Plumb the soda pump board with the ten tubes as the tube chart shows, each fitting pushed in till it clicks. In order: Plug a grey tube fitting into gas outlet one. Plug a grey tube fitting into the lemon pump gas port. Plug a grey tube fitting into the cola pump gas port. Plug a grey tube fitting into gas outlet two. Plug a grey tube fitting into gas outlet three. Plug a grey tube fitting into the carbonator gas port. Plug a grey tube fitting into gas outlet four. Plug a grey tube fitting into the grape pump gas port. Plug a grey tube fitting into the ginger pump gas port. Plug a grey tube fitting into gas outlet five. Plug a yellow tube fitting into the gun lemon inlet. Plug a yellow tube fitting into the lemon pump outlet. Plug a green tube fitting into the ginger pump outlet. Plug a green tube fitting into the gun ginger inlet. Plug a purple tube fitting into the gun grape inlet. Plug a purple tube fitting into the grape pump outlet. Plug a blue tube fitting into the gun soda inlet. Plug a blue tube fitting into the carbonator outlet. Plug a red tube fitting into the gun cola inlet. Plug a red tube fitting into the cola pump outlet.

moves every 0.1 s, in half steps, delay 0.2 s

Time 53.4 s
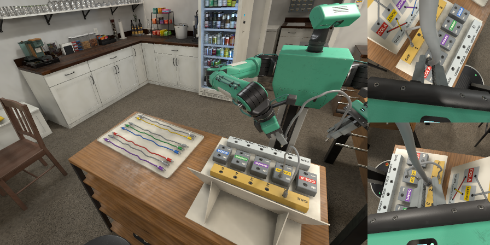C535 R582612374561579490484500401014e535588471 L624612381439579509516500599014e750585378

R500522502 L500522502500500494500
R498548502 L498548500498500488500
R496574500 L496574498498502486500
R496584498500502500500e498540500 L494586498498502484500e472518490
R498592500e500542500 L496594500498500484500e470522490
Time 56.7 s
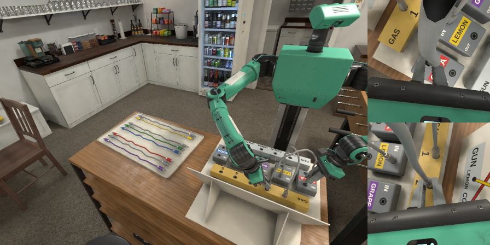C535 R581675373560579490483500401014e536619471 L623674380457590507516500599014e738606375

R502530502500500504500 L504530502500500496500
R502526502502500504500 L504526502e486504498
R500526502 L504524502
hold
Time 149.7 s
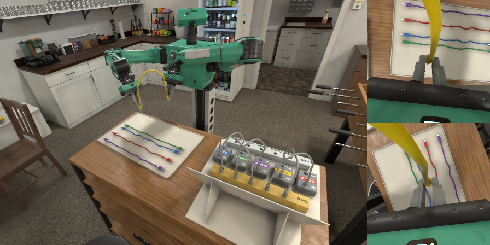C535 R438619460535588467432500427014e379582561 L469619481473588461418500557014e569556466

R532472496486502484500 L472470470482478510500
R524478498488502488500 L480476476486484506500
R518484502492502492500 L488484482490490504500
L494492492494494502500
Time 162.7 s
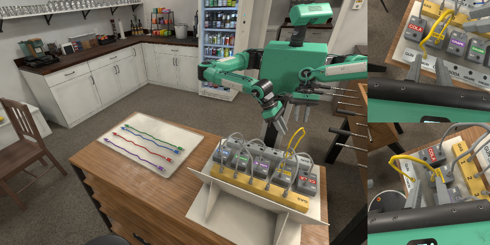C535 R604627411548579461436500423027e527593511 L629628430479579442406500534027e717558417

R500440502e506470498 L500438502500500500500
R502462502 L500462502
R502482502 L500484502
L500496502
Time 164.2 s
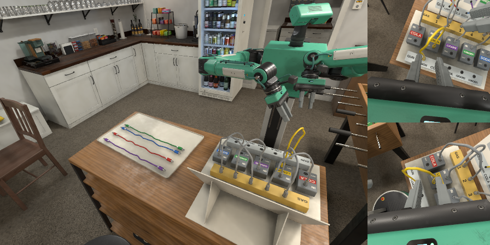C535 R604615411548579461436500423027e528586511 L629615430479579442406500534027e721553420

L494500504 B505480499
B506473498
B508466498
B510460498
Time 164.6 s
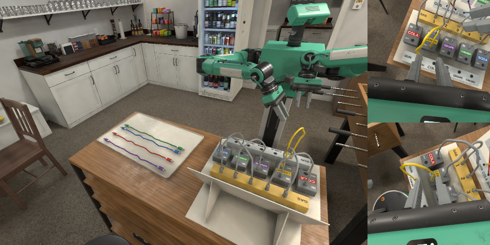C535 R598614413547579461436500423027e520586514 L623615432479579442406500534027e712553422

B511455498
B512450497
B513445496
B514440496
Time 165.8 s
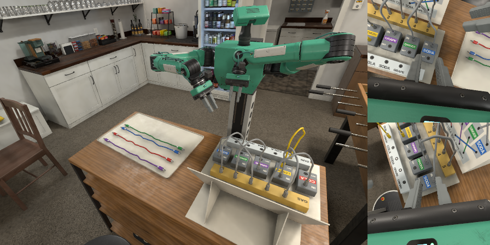C535 R521614439546579459434500425027e444586542 L546615457477579443407500537027e634553445

B517430496
B516433496
B515435496
B514438496
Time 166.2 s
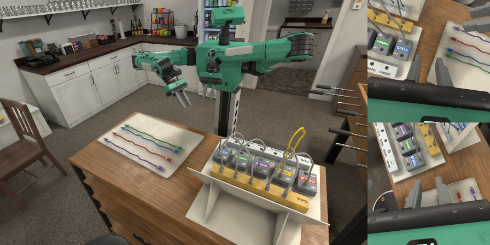C535 R490615449546579459433500426027e415586553 L515615467477579443407500538027e604553454

B513442496
B512448497
B512452498
B510458498
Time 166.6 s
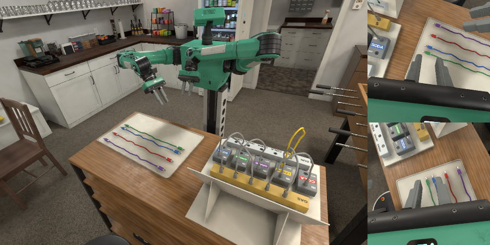C535 R463614459546578458432500427027e391586564 L489615477476579443408500539027e579553462

B509463498
B507470498
B506476498
B504483499
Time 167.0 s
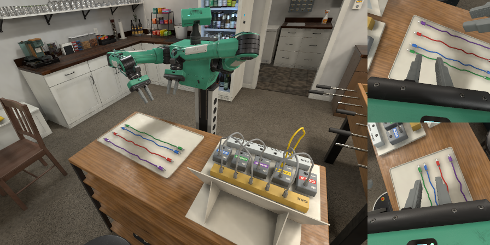C535 R446615466545578458432500427027e375586570 L472615483476579443408500540027e562553468

B502490500
hold
hold
hold
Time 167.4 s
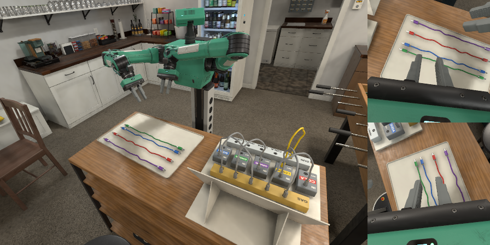C535 R439615468545578458431500427027e370586572 L465615486476579443408500540027e557553470

hold
hold
hold
hold
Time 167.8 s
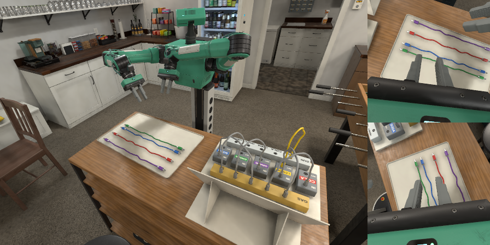C535 R440614468545579458431500427027e370586572 L466615485475579444408500540027e557553469

hold
R492506502504500504500 L506506504506508498500
R480514504508498510500 L510516508512514494500
R472524504512498514500 L516524508516522492500
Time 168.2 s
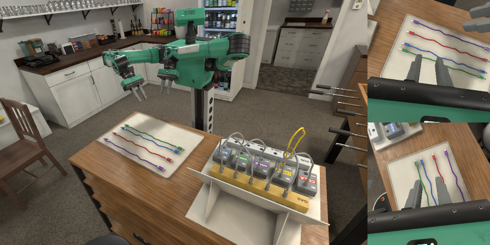C535 R440615468545579458432500427027e370586572 L466615485475579444408500540027e559553469

R466528506516498518500 L520528510520526490500
R464530508518498520500 L522530508522528488500
R464530510518498520500 L520532508522528486500
R462532512516498520500 L520532506520528484500
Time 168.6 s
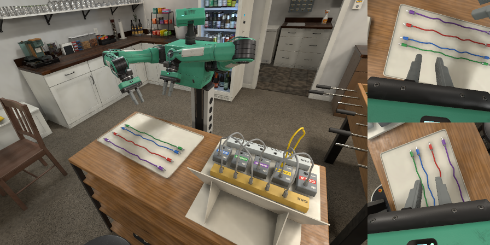C535 R433620469536587467433500426027e372584570 L469620487473587459416500555027e567560466

R460532514516496520500 L520532504520528484500
R460532518516496520500e512488488 L520532502518528482500
R460530518516498520500 L520532500516528482500
R460530520516498520500 L520532498516528480500e502518494
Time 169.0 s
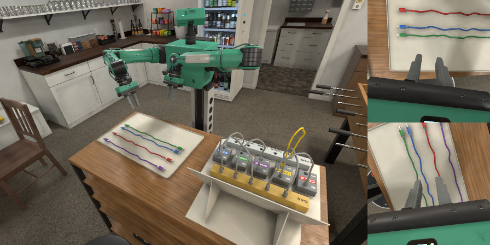C535 R425628471524595479434500425027e374582568 L474627487477595478430500571027e572567465

R462532522518498520500 L522532496516528480500
R462532524518498520500 L520532494514528478500
R462532526516498520500 L520532492512528478500
R462532528516496520500 L518532490512528478500
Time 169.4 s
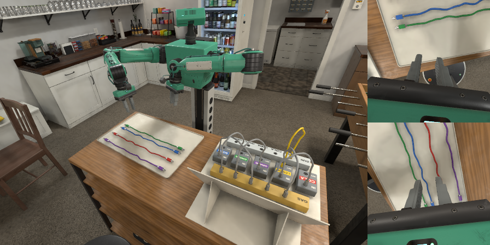C535 R416635475510599492435500424027e376581566 L478635486489599493446500584027e573571463

R464532530516496520503 L518532490512528476503
R466532530516498520500e508498492 L518532488510528476500
R466534534516498520500e508496492 L516534486508528476500
R466532536516498520500 L516534482506528476500
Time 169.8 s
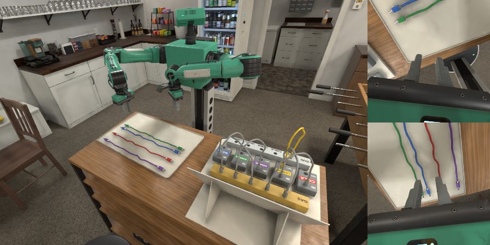C535 R409642480496600504437500422027e377581565 L482642483505600503465499594030e568575462

R466532536514498520500 L514534482504528476500
R468534538514498522500 L514534480502528474500
R470536538516496522500 L512534478502528474500e448506496
R472536540516496520500 L510536476502528474500
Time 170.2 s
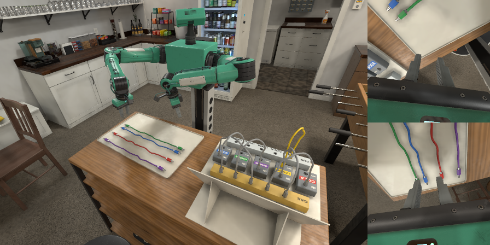C535 R402650487481597514438500421030e377581565 L485649479523597504485500599030e561578460

R474534542516498520500 L510534474500528476500
R474534544514498520500 L508534474498528476500
R478536544514498520500 L506536474496528474500
R478538544516498522500e510512486 L504538472496528474500
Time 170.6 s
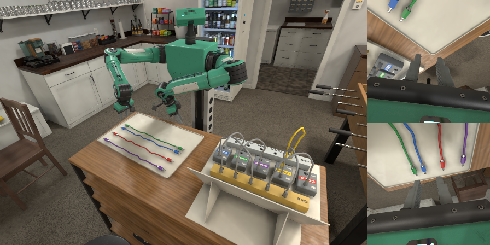C535 R396658495467591525440500420030e377582564 L487657473542591498506499600030e551580460

R482540544516496522500e512510484 L502538470494528474500
R484538546514496522500 L500538468492528476500
R486538548514498522500 L498538468492530476500
R488542548514498520500 L496540468490530476500
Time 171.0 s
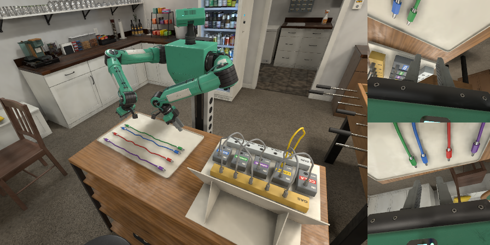C535 R391666504453581534442500419030e378584562 L487666466556581485526500596030e539584461

R490542546514498520500 L492540468490528478500
R494540542514498518500 L490538470490524480500
R496534538512498516500 L492536474490522482500
R498528530508498514500 L494528482492518488500e456516512
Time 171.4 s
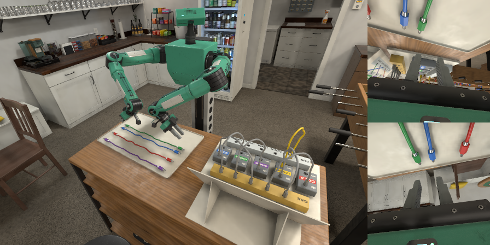C535 R388676514441569541443500418030e380590560 L486675459564569468546499589030e528589463

R500518520506498510500 L494518490494512492500e468508510
R502510512 L496506496496506496500e482506506
Re506502494 L500502500
hold
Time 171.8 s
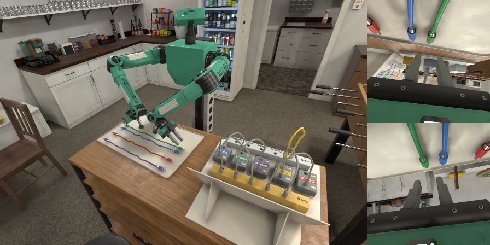C535 R388681519434561544444500417030e381593558 L484680456566562457555499583030e522591465

hold
R502508502 L500508502
R500518500500500500497 L500520502500502502497
R500528500 L500530500
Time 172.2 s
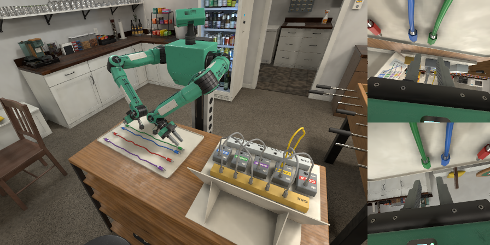C535 R388682519435562544444500417030e381593558 L484681455566561456555500583030e522592465

R500532500 L500534500
R500530502 L500532502
R500524502 L500524504
R502514502498500500500 L500516504
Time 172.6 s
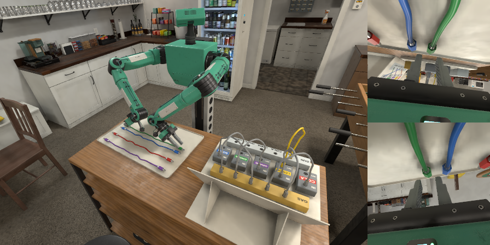C535 R388688519435561544444500417027e382598556 L484687455565562456556500583027e520596465

R502508502 L500508502
hold
L502500502
R500500502500500500473 L502500502500500500473
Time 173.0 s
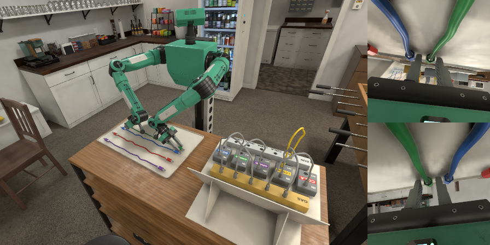C535 R388691519435562544444500417027e383599556 L483691455565562456556500583027e520598465

hold
hold
hold
hold
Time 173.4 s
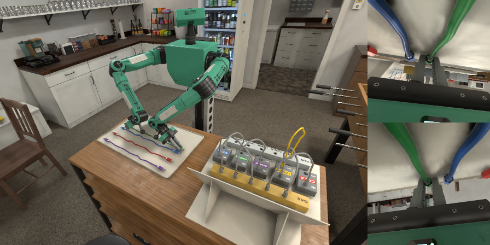C535 R388691519435561544444500417014e383600556 L484691455565562456556500583014e520598465

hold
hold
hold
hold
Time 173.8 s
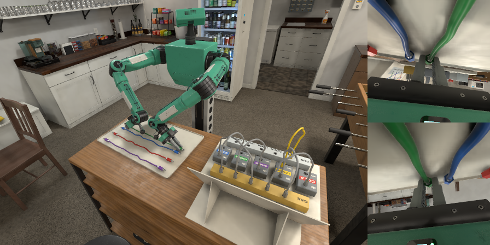C535 R388691519435561544444500417014e383600556 L484691455565562456556500583014e520598465

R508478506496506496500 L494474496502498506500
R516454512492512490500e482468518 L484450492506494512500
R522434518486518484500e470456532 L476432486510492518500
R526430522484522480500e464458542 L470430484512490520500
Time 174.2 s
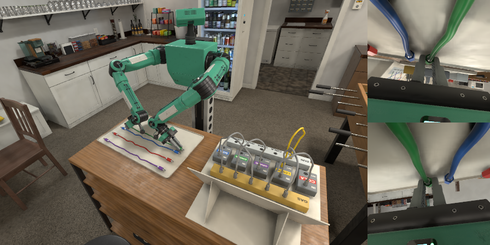C535 R389688519437564545442500419014e381596558 L483688454564564457555501583014e522595464

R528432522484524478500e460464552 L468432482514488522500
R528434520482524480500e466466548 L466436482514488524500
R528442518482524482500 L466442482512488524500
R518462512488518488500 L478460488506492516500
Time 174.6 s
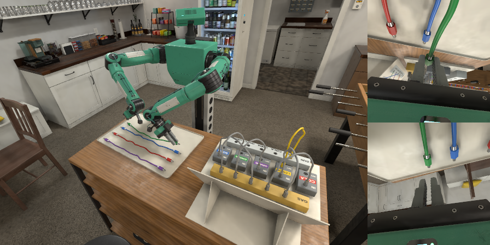C535 R394674523454577544430499428000e373587569 L476674451556577469548500588015e529587463

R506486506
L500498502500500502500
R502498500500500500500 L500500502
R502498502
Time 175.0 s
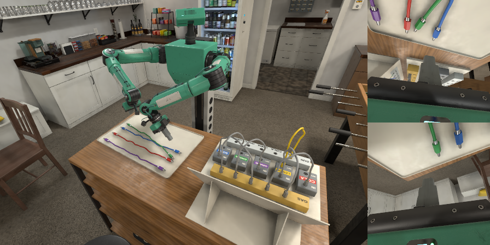C535 R397668525464583543423500436000e370585573 L472667449550583475544500590000e531585462

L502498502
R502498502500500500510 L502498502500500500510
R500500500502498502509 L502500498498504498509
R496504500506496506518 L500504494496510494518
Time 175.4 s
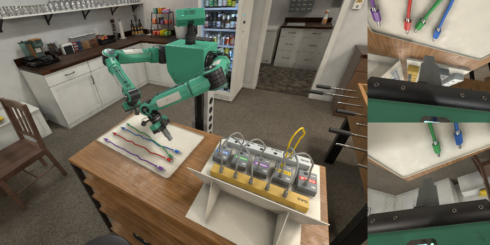C535 R397668525464583543423500436000e370585573 L472667449550583475544501590000e531586462

R492510498510496508500 L500510490494516488500
R490514498512494510515 L500514488492522484511
R488518496512492512500 L500518486490524484500
R488520496512492512509 L500518486490526486509
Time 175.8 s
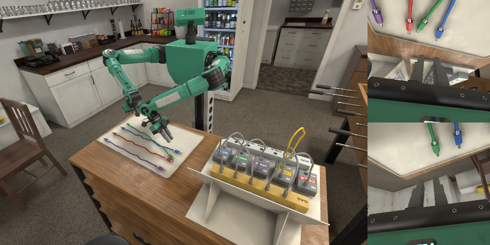C535 R396670525459579546425500434028e372586569 L472669447552579468552500586028e527586463

R488520496512492514500 L500520486490526486500
R488522498514492514505 L500522486488524486505
R490526496512492512500 L500526486488522486500
R492528496510494510500 L498526488488520488500
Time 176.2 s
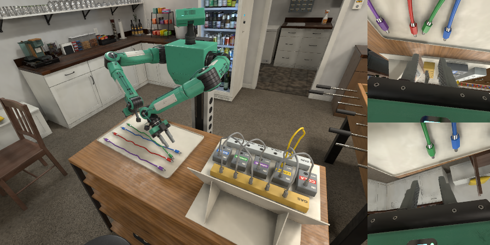C535 R393674524450570550429500430043e377590563 L471674443553571453567500574043e523588464

R494524498508494508500 L498524492490516492500
R496520500506496506500 L500520496494512494500e482512506
R498512500502498504500 L500512498496508498500e488508504
L500502500e492506502
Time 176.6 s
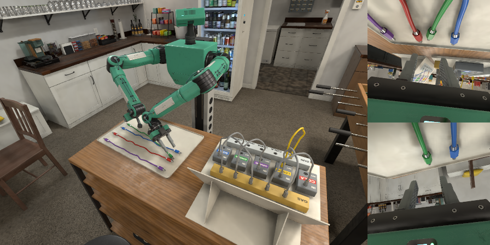C535 R391680523443563553432501426043e380594559 L471680441551563441576500565043e518591466

L502498502500500500500e494502502
Le494502502
hold
hold
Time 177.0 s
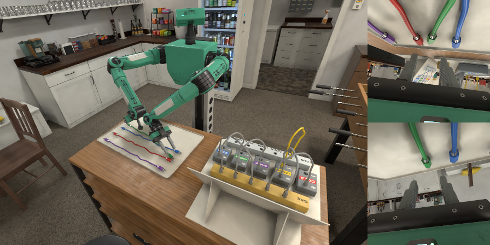C535 R391681522442562553433500426043e381595558 L471681441550562439578500563043e518590466

R500510502500500500491 L500508502500500500489
R498520504500498500484 L500518502500502500480
R496530504e508520490 L498528502
R496532502e508520492 L498532502
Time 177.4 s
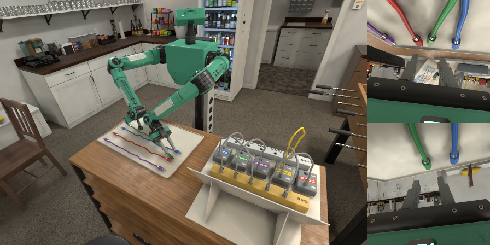C535 R391683522442562553433500426027e381596558 L471683441550562439578500563023e517592466

R500530502e508520490 L500532504
R502526502 L502526502
R502514502 L500512502
R500510504 L502508502
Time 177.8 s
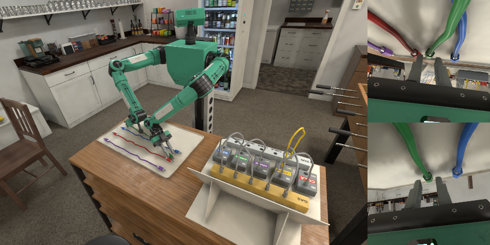C535 R390690522441562553433500426027e382600557 L470689441549562439578500562023e516597467

R500502502 L502502502
hold
hold
R500502502500500500473 L500498500500500500477
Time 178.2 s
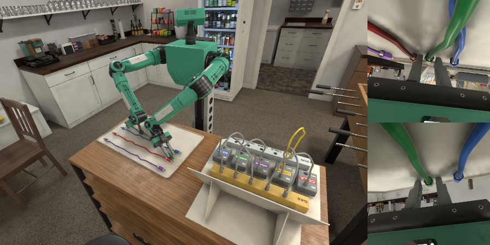C535 R390691523441562553433500426027e382601556 L470691441549562439578500562023e515598467

hold
hold
hold
hold
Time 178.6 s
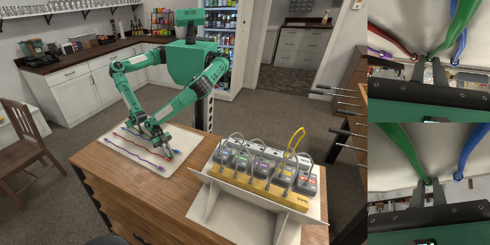C535 R390691523441561553433500426016e382601556 L470691441549562439578500562016e515598467

hold
R500498502 L500494502
R506478504494506496500 L494474500504496504500
R514452508490510490500 L486452498510492510500
